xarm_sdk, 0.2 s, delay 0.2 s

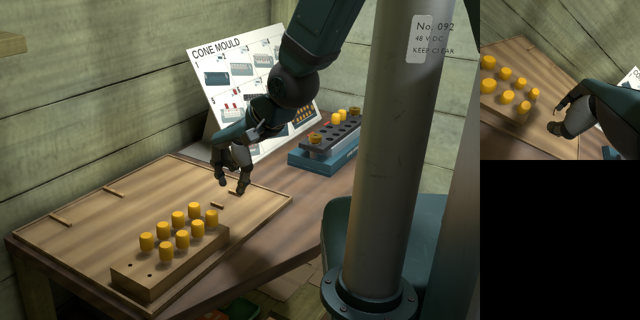R 321 345 102, 1 0 -100, 62 78 0, 15, tips 15 26 124, 15 69 126, 6 43 74. Base. Camera -421 262 515, 89 8 -44, 10 -100 1
arm.set_servo_cartesian([320.5, 345.4, 102.4, 179.9, 0.5, 141.7])
arm.set_gripper_position(135)
arm.move_thumb(14.9, 25.7, 124.0)
arm.move_index(14.9, 68.6, 125.7)
arm.move_middle(6.3, 43.4, 74.2)
base.move(0.0, 0.0, 0.0)

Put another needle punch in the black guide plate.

arm.set_servo_cartesian([225.8, 397.9, 97.0, 179.9, 0.1, 155.4])
arm.set_gripper_position(136)
arm.move_thumb(15.0, 25.5, 124.0)
arm.move_index(14.6, 68.7, 125.7)
arm.move_middle(6.2, 43.4, 74.4)
